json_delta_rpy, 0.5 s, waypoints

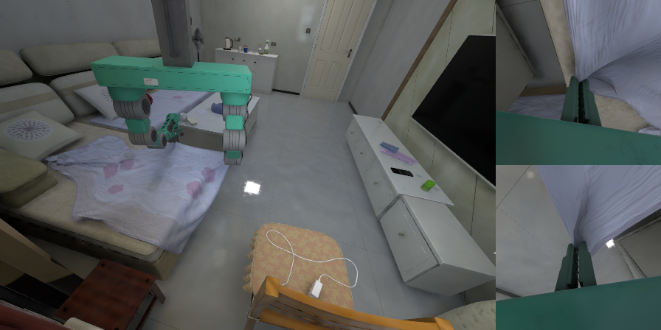R 342 -267 454, 8 -7 -99, 66 75 0, 5. L 538 240 450, 11 13 -99, -73 68 0, 4. Base. Camera -870 -169 1334, 77 -15 -63, -12 -99 9

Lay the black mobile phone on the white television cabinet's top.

{"right": {"position": {"x": 0.5, "y": -10.4, "z": -2.0}, "rotation": {"roll": -0.3, "pitch": 0.0, "yaw": -0.1}, "grip": 0.06}, "left": {"position": {"x": 4.5, "y": -0.9, "z": 0.5}, "rotation": {"roll": 0.1, "pitch": -0.3, "yaw": 0.0}, "grip": 0.06}}
